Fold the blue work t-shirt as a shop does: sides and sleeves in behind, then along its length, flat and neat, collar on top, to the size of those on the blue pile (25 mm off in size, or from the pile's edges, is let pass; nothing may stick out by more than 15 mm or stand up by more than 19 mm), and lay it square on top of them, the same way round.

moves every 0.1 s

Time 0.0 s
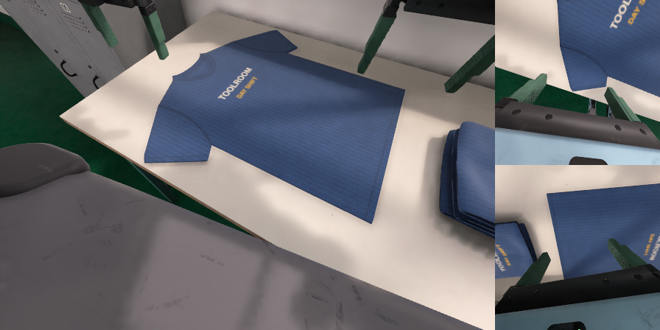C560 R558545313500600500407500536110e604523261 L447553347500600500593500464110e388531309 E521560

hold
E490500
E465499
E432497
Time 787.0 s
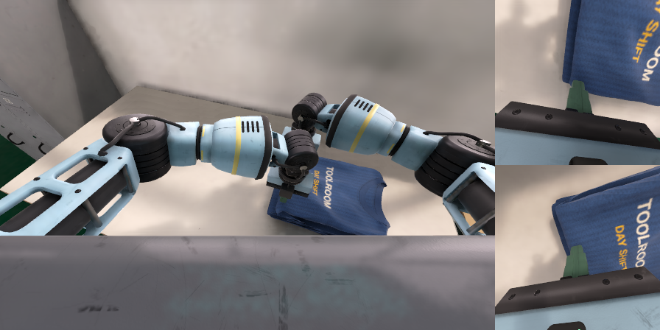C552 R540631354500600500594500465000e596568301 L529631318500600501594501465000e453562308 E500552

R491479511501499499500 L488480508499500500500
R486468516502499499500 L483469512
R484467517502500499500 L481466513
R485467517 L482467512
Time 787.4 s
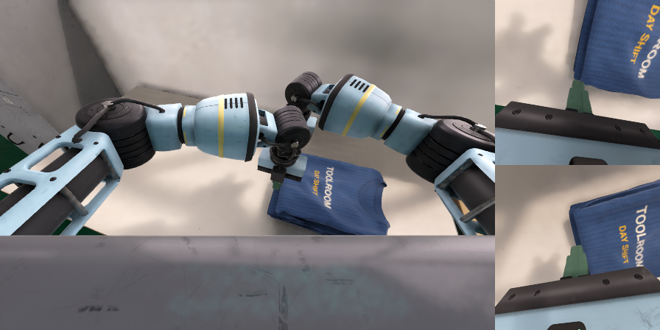C552 R535618361501600502594500465000e590562305 L521618323500600500594500465000e446555310 E500552

R486466517502500499500 L482467512
R486466517 L482467513
R486467517502500500500 L482467513
R485467517502500500500 L482467513500500499500
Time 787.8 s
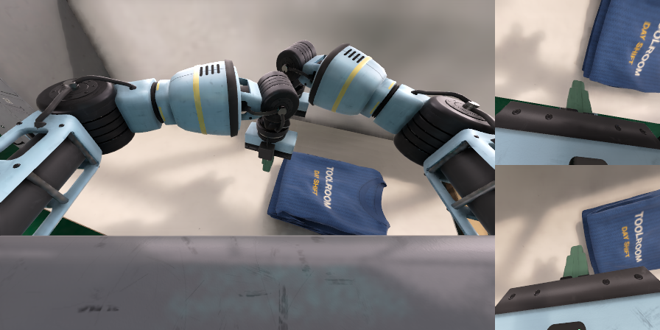C552 R528603369502600505594500465000e581554309 L514603329500600500594500465000e439547312 E500552

R486467517502500499500 L482467513
R489474513 L486474510
R494488506 L493487505
R499498501
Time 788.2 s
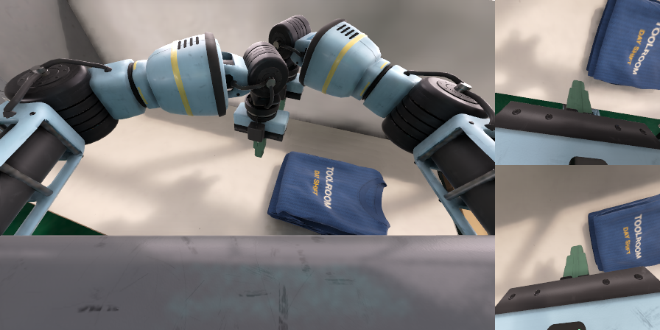C552 R525594373502600506594500465000e573547311 L509595332501600500594499465000e434542312 E500552

L501501500
hold
hold
hold
R500501501
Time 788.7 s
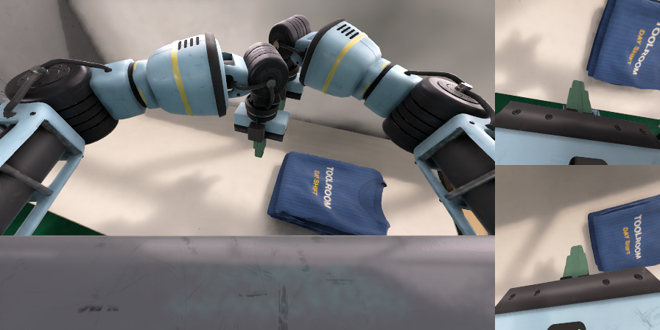C552 R525594373502600506594500465000e573547311 L509595332500600500594500465000e434542312 E500552

hold
hold
hold
R508506486500505500514 L494500499
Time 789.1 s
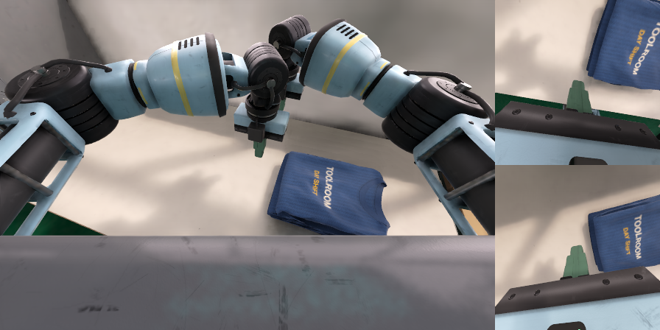C552 R525595373502600506594500465000e573547311 L509595332500600500594500465000e434542312 E500552

R518512473499510501517 L489500498500500501500
R523515467499512501500 L487500497
R523514467499512501508 L488499497
R522515467498512501500 L487499498
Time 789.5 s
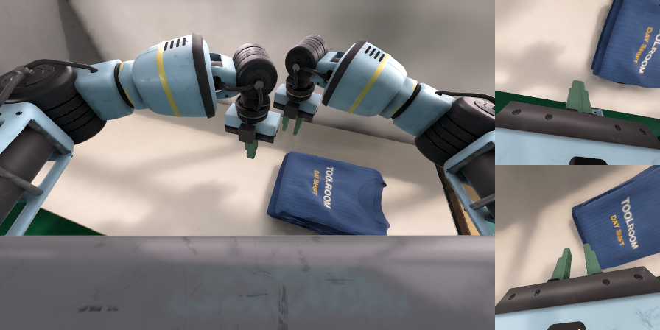C552 R534601359502600505586501449025e589553307 L503594331500600500594500465000e429542311 E500552

R521515468498512501509 L486500498
R521515468498512501500 L486500497
R522514467498512501508 L488500497
R522514467498512501500 L493500498
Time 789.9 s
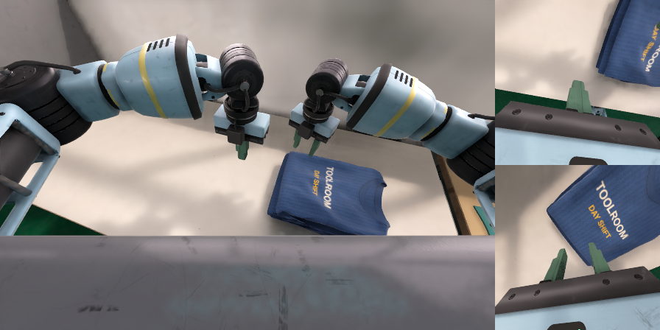C552 R544607345501600503575501434042e604558300 L498594330500600500594500465000e423542310 E500552

R522515468498512501508
R522515468498512501500 L500500500
R521515468498511501500
R514518471498510501500
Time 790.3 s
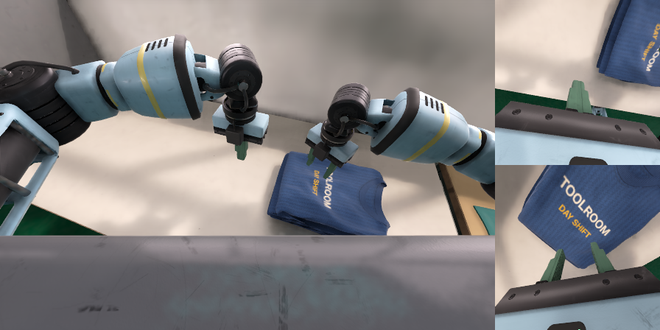C552 R553613331500600501563500422050e616562290 L498594330500600500594500465000e422542310 E500552

R507523474499510500504
R503525476500510500500
R503524476500509500500
R503524475499509500500
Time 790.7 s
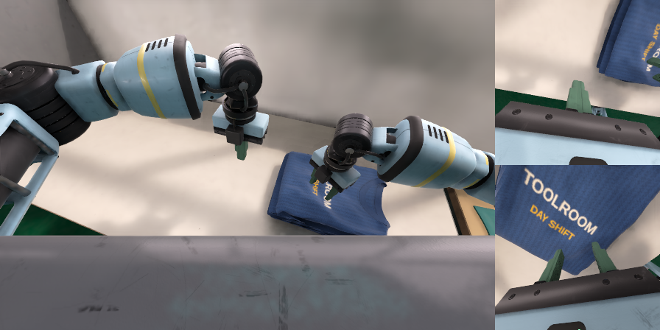C552 R554624320500600500551500414054e621567283 L498594330500600500594500465000e422542310 E500552

R503524477499508500500
R502521486500505500500
R500517495500502500503
R500516500e499503500
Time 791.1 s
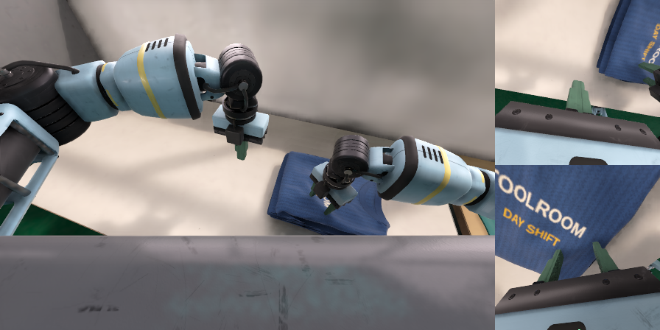C552 R555632315500600500545500411057e623571279 L498594330500600500594500465000e422542310 E500552

R500516501
R500515500
R500514500500500500497
R500509500
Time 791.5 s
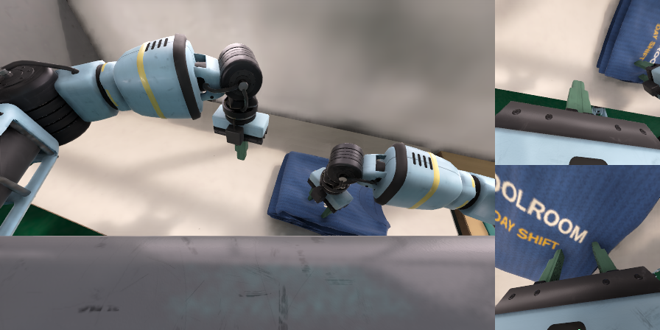C552 R555639315500600500545500411054e622573279 L498594330499600500594500465000e422542310 E500552

hold
hold
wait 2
R500501500500500500503
hold
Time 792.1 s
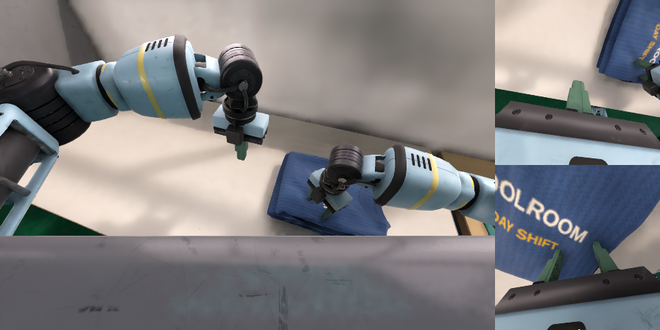C552 R555639315500600500545500411057e622573279 L498594330500600500594500465000e422542310 E500552

R500501500500500500497 L500499501
hold
hold
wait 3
R500501500500500500503
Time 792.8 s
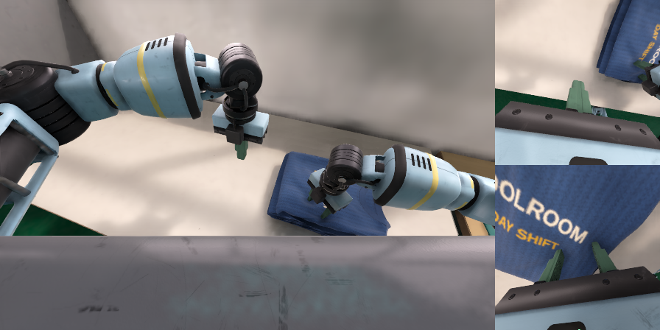C552 R555639315500600500545500411054e622573279 L498594330500600500594500465000e422542310 E500552

hold
R500502500500500500497
R500504500
R500505500
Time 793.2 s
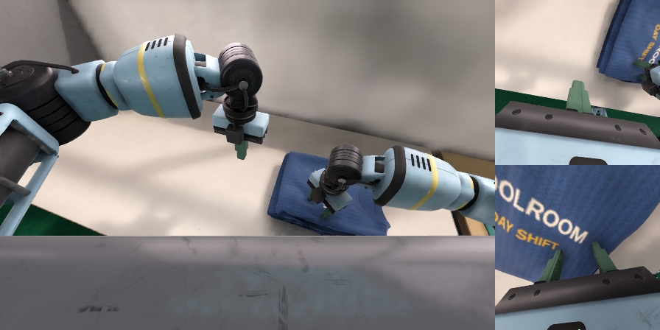C552 R555639315500600500545500411054e622573279 L498594330500600500594500465000e423542310 E500552

R500505500
R500505500
R500505500
R500506500500500500503
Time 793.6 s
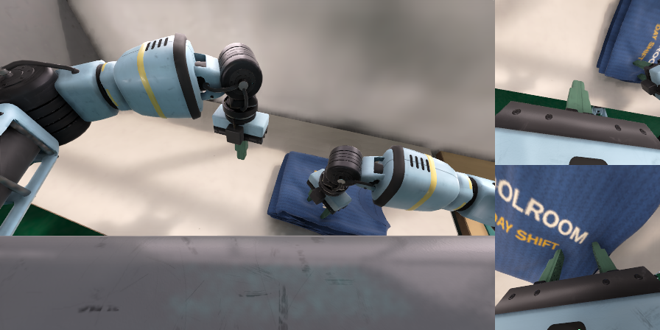C552 R555640315500600500545500411054e622574279 L498594330500600500594500465000e423542311 E500552

hold
R501506499
hold
hold
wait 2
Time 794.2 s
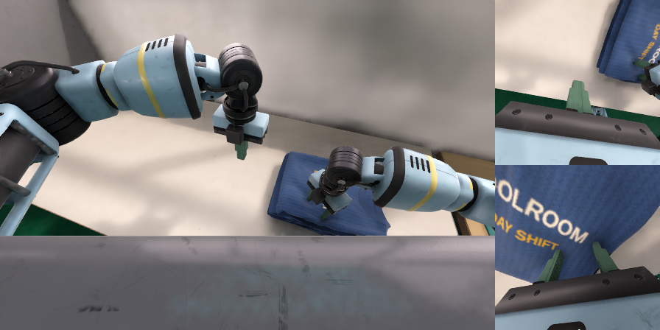C552 R555640315500600501545501411057e622574279 L498594330500600500594500465000e423542311 E500552

R500495500498499500500
R500483500
R500476500499500500497 L500499500501501499500
R503473501500499500505
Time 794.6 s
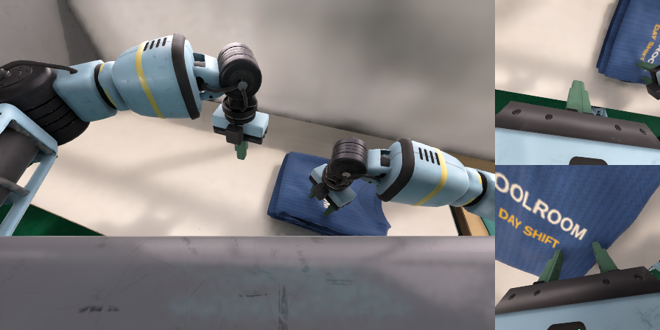C552 R555632315500600499546499411054e623571279 L498594330500600500594500465000e422542310 E500552

R514475508500494500500 L500500500500500500500
R528479515500489499514
R535481519500486499500
R535482519500486500506
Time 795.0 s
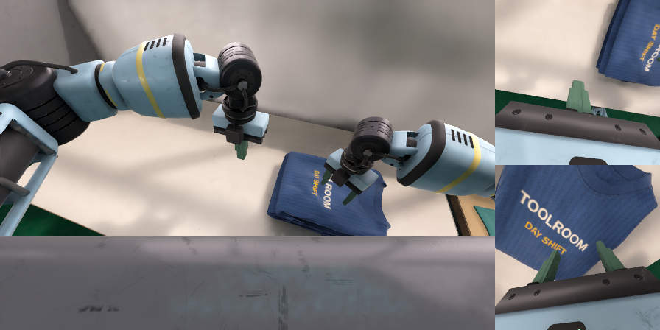C552 R567623321501600499560499420075e628565277 L498594330500600500594500465000e422542310 E500552

R534481519501486500500
R535481519501486500506
R535482518501486499500
R535482518501486499506
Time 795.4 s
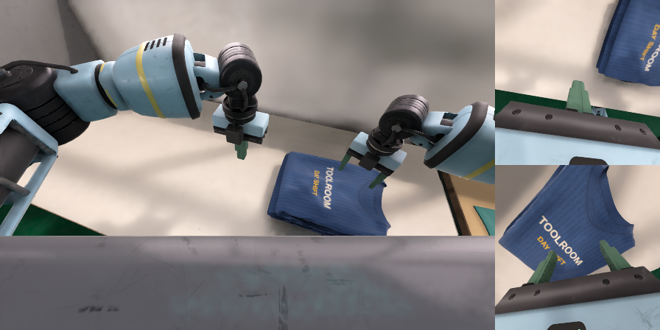C552 R582615330501600501575500434087e633559272 L498594330500600500594500465000e422542310 E500552

R534481519500486499500
R534481519500486499507e504487496
R534481519501486499500e504487497
R535481519501486499506
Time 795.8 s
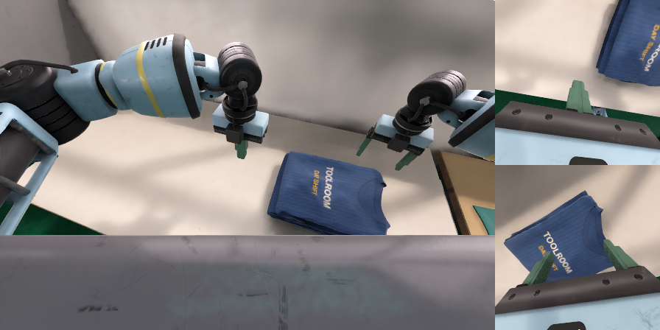C552 R597607338502600502587500452100e635554270 L498594330500600500594500465000e422541310 E500552

R535483518500486499500
R533482517501487499500 L500499500
R520489510501492500500
R506497503500497500500
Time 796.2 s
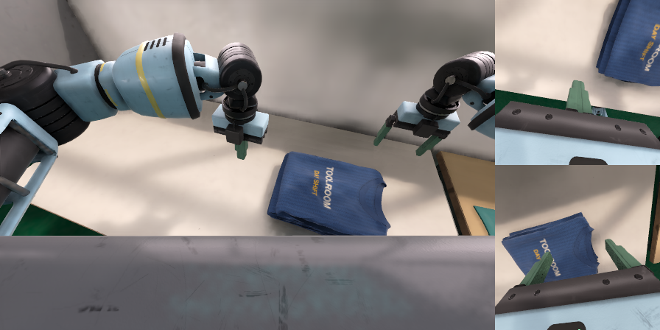C552 R607601343502600503594500465100e635551270 L498594330500600500594500465000e422542310 E500552

R500500501
hold
R501499499 L499500500500500500518
R506495492 L495497499
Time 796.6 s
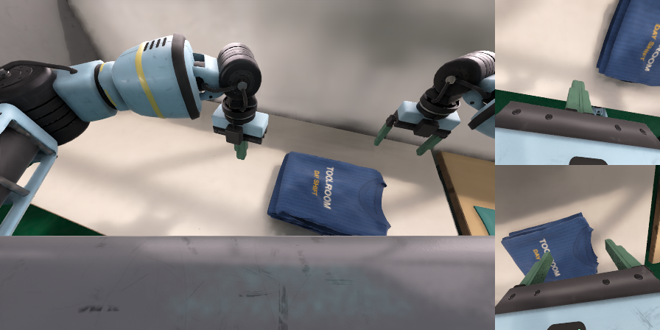C552 R608600343502600503594499466100e635551270 L497594330500600500594500465006e422542310 E500552

R512490484501500500503 L491494497500500500537
R515488481 L489492496
R515488480 L489493496500500500527
R515488481 L489493498
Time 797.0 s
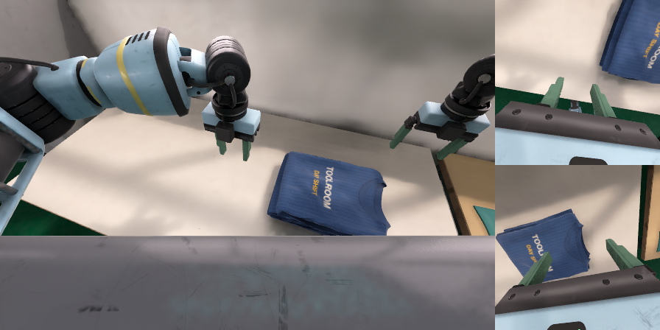C552 R614595335502600504594500466103e639549262 L493591329500600500594500465055e418540309 E500552

R515487481500500500504 L488493498499500500522
R515487481 L488493497
R515488481 L488493497500500500522
R515488481 L489492497
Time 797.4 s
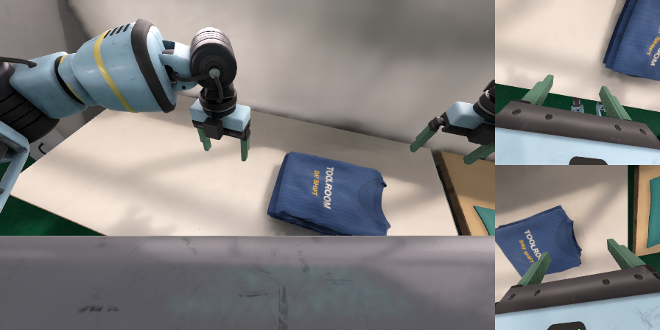C552 R620590328502600504594500466107e643546253 L488588328500600500594500465088e413539308 E500552

R515488481499500500503 L489492497500500500522
R515488481 L489493497
R513488482 L489494498
R508492489 L493496498
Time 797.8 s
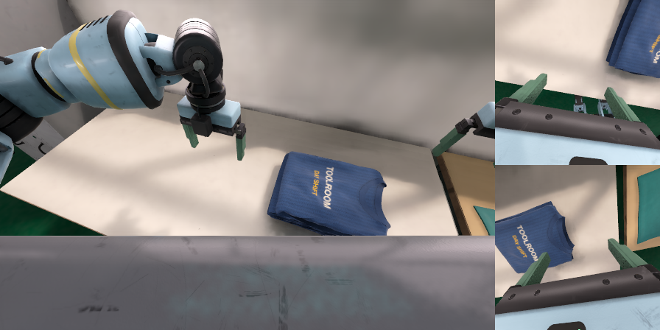C552 R627584319502600504594499466110e645543245 L483584327500600500594500465110e408538306 E500552

R503497496
hold
hold
hold
hold
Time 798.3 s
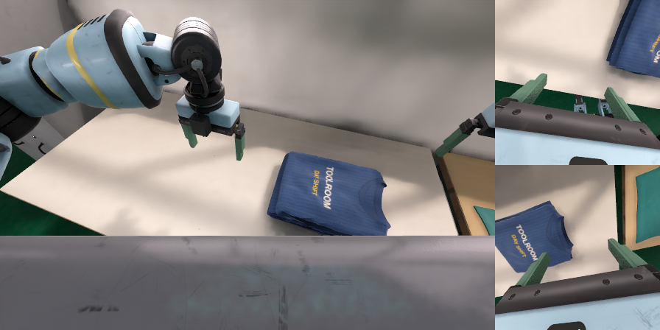C552 R627584319502600503594499466110e645543243 L483584326500600500594500465110e408537306 E500552

hold
hold
hold
hold
